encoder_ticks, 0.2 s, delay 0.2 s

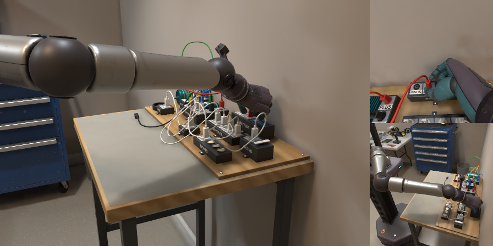R joints 47 92 80 63 105 -24 -141, 793 -61 889, 25 63 -74, 95 -32 5, 10, tips 16 30 124, 15 66 126, 7 44 67, -10 41 60, -22 40 55. Torso joints 687. Base. Camera 265 -842 1190, 36 87 -34, 92 -39 -2
2587,3097,2954,2765,3247,1771,446,10,16,30,124,15,66,126,7,44,67,-10,41,60,-22,40,55,687,0,0,2048

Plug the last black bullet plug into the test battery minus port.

2619,3071,2982,2784,3266,1733,430,9,15,30,125,15,64,126,6,44,72,-10,40,65,-21,39,59,688,0,0,2048
